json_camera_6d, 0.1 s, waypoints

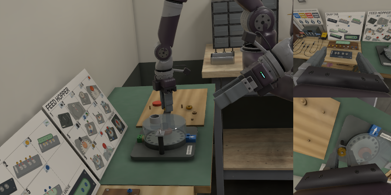R 79 37 1572, 9 94 34, 37 28 -89, 26. L 174 3 961, -81 55 19, 14 -12 98, 94. Base. Camera 678, -10 -94 -33
{"right": {"position": [0.079, 0.037, 1.572], "rotation": [0.924, -0.208, 0.321, 0.371, 0.280, -0.885], "gripper": 0.026}, "left": {"position": [0.174, 0.003, 0.961], "rotation": [-0.562, -0.827, -0.019, 0.144, -0.121, 0.982], "gripper": 0.094}, "base": [0.000, 0.000, 0.000]}

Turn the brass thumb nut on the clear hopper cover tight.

{"right": {"position": [0.080, 0.036, 1.572], "rotation": [0.851, 0.098, -0.515, -0.516, 0.331, -0.790], "gripper": 0.000}, "left": {"position": [0.174, 0.003, 0.962], "rotation": [-0.560, -0.828, -0.016, 0.144, -0.117, 0.983], "gripper": 0.094}, "base": [0.000, 0.001, 0.000]}
